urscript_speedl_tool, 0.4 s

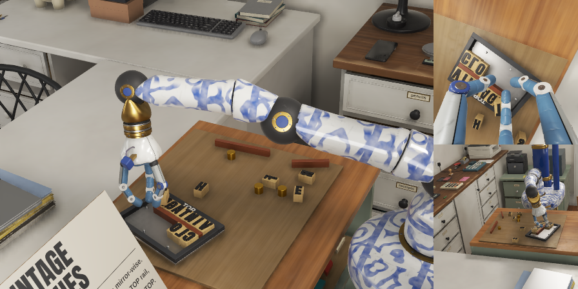R -197 896 1184, 4 96 -27, -76 21 62, 27, tips 0 -28 147, 16 8 146, -16 10 149. Base. Camera 988, -2 54 84, 100 5 0

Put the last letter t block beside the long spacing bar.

speedl(in_tool([-0.105, 0.051, -0.033, -0.32, -0.49, -1.19]), a=5)
rq_move(207)
set_thumb([0.000, 0.000, 0.000])
set_index([0.000, 0.000, 0.000])
set_middle([0.000, 0.000, 0.000])
set_base([0.000, 0.000, 0.000])
